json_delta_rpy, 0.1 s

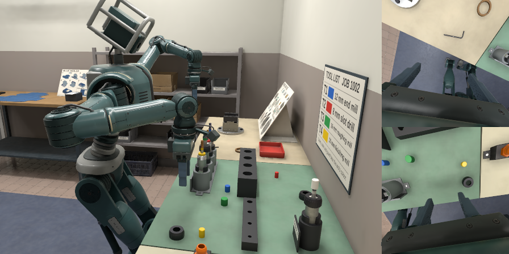R 289 -450 138, 0 0 -100, -15 -99 -1, 58. L 341 239 231, 0 0 -100, 0 -100 0, 110. Base. Camera 286 -1251 512, 2 96 -27, 100 -3 0

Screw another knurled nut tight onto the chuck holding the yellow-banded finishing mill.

{"right": {"position": {"x": -5.0, "y": -18.1, "z": -14.5}, "rotation": {"roll": 0.0, "pitch": 0.1, "yaw": 3.5}}}
